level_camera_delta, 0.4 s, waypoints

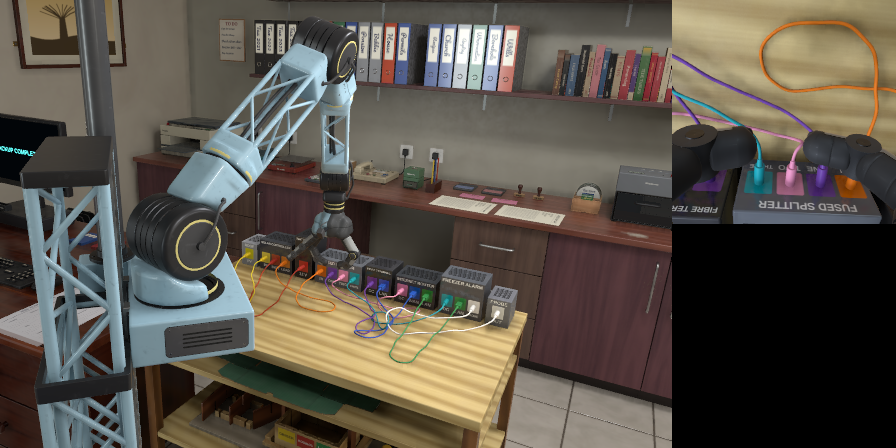R 11 638 1564, 0 100 4, -90 -2 43, 30, tips 0 -30 157, 30 125 157, 0 23 160, -30 125 156. Base. Camera 1565, 1 31 95, 100 -4 0

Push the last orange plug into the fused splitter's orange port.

R486536579504497500489t500506501i500499500m500494500r500500500 B500500500
